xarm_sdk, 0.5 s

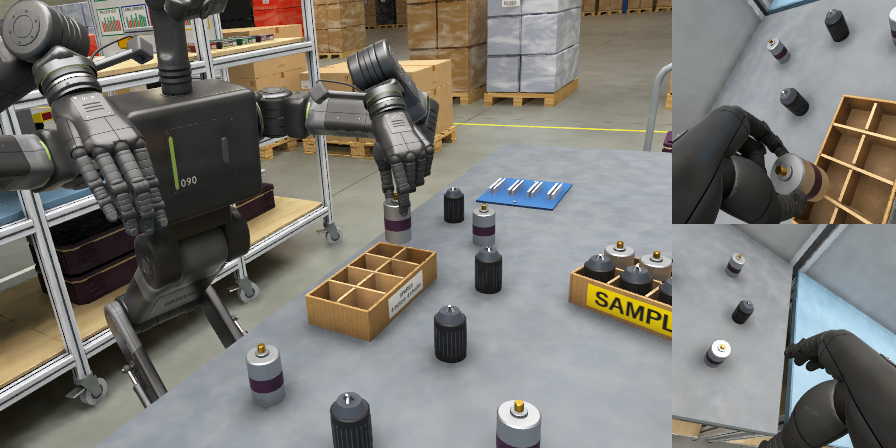R 498 -305 252, 0 1 -100, 100 0 0, 96, tips 15 -12 123, 21 106 124, 4 106 125, -13 107 122, -28 104 102. L 554 79 157, -1 0 -100, -91 41 1, 22, tips 15 -22 124, 15 -72 125, 7 -45 63, -10 -43 56, -22 -42 50. Base. Camera 1139 -531 456, -72 59 -36, 66 75 -9
right.set_servo_cartesian([497.9, -305.3, 251.9, 179.8, -0.3, 90.1])
right.set_gripper_position(850)
right.move_thumb(15.0, -12.0, 123.1)
right.move_index(21.1, 105.6, 124.2)
right.move_middle(4.0, 106.3, 125.3)
right.move_ring(-12.5, 106.7, 121.6)
right.move_little(-28.1, 104.4, 102.2)
left.set_servo_cartesian([553.8, 79.1, 156.9, 179.6, -0.1, -114.2])
left.set_gripper_position(192)
left.move_thumb(15.2, -22.0, 124.4)
left.move_index(15.3, -72.5, 125.3)
left.move_middle(6.5, -44.9, 62.9)
left.move_ring(-10.1, -43.2, 55.7)
left.move_little(-22.0, -42.1, 50.5)
base.move(0.0, 0.0, 0.0)

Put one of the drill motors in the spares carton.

right.set_servo_cartesian([497.7, -304.8, 252.1, 179.8, -0.3, 90.1])
right.move_thumb(14.9, -12.0, 123.1)
left.set_servo_cartesian([562.9, 62.9, 127.6, 180.0, -0.2, -112.4])
left.set_gripper_position(55)
left.move_thumb(16.5, -41.2, 120.0)
left.move_index(17.5, -53.4, 120.8)
left.move_middle(6.5, -44.9, 62.8)
left.move_ring(-10.2, -43.4, 55.6)
left.move_little(-21.7, -42.1, 50.4)
base.move(0.0, -0.1, 0.0)
